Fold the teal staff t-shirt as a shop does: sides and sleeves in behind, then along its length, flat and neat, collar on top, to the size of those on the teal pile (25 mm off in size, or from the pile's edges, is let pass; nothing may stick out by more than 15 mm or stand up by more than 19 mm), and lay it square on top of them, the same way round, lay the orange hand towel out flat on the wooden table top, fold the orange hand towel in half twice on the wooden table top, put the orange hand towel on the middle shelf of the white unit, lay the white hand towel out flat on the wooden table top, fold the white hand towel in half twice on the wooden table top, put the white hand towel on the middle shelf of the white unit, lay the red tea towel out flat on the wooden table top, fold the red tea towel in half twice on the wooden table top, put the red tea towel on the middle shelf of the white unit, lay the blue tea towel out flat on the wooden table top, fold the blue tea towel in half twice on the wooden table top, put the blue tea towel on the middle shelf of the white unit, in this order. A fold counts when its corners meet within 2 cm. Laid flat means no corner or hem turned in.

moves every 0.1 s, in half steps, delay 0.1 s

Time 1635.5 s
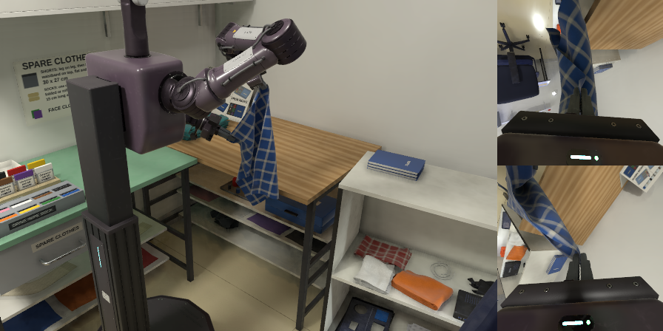C525 R522600629542565564483436575002e529543522 L494652637589545490528465590002e363610677

R501494501512510511500 L471456542520504514500
R503494503513510512500 L469454543521502511500
R503494503512508513500 L470452545524500508500
R503494503511508512500 L472452544524498508500
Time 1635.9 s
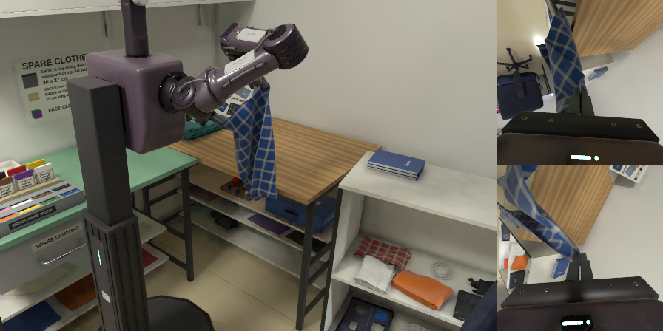C525 R523598631540563567496428569002e530546520 L486641648584554499533452581002e358600679

R504494502512508511500 L475452544524498508500
R505494503513508512500 L476450545522500507500
R505496506512508513500 L476448545522500507500
R505496506511508512500 L477450547524500508500
